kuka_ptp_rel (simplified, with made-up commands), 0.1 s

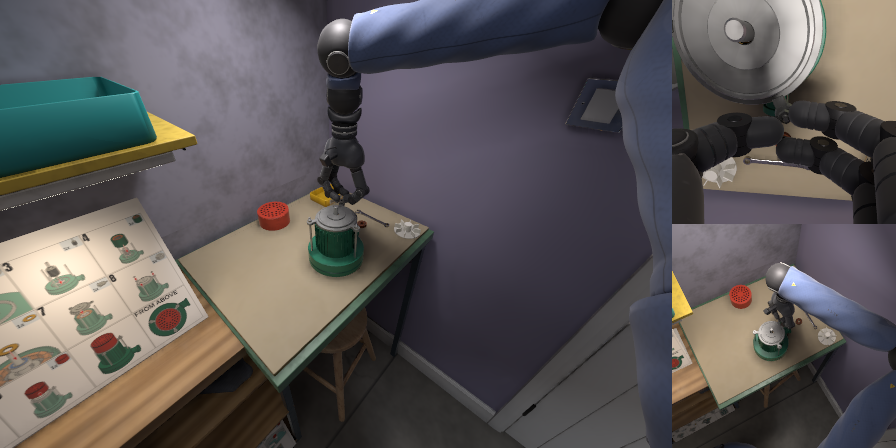R joints 124 29 -114 103 -78 26 120, 752 -128 162, 0 -1 -100, 75 66 0, 0, tips 0 -12 159, 15 13 161, -15 5 157. Torso joints 526. Base. Head -8 36. Camera 143 -17 537, 80 -12 -60, -15 -99 0

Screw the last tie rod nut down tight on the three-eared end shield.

PTP_REL {A1 -0.27, A2 0.08, A3 0.49, A4 0.20, A5 -0.48, A6 -0.20, A7 10.45}
